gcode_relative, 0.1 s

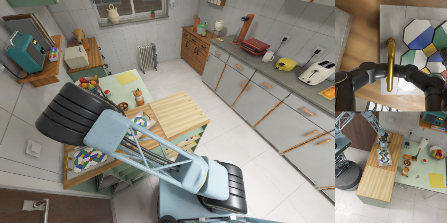R 463 536 56, 0 0 -100, 72 -70 0, 0, tips 0 -13 158, 30 95 176, 0 6 159, -30 95 176. Base. Camera 16 202 907, 61 -3 -79, -4 -100 0

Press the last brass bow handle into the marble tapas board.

G91 G1 X-0.1 Y-0.2 Z1.4
